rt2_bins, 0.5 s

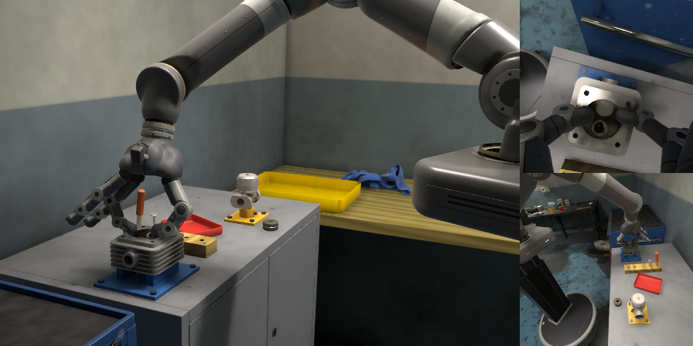R 563 385 92, -13 28 -95, 82 57 6, 28, tips 0 -28 157, 30 123 158, 0 23 161, -30 119 162. Camera -292 917 436, 70 -68 -22, -69 -72 2

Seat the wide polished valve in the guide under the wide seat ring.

0 132 123 137 127 126 133 209 128 130 129 128 128 128 128 128 128 128 129 128
